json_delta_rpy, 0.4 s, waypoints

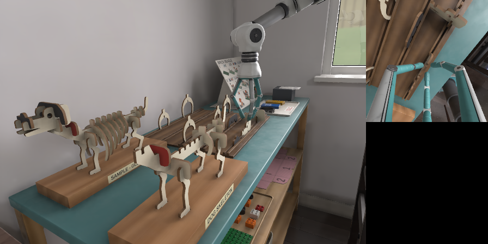R 274 -452 79, 0 0 -100, -87 49 0, 23, tips 0 -18 199, 16 9 200, -16 9 199. Base. Camera 471 459 342, 6 -95 -29, -100 -4 -5

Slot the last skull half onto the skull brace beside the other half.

{"arm": {"position": {"x": -1.6, "y": -2.4, "z": -36.0}, "rotation": {"roll": 0.1, "pitch": 0.0, "yaw": 0.5}, "thumb": {"thumb_x": 0.0, "thumb_y": 0.2, "thumb_z": -0.1}, "index": {"index_x": -0.3, "index_y": -0.3, "index_z": 0.4}, "middle": {"middle_x": 0.1, "middle_y": -0.3, "middle_z": -0.2}}, "base": {"forward": 0.0, "left": 0.1, "turn_left": 0.0}}
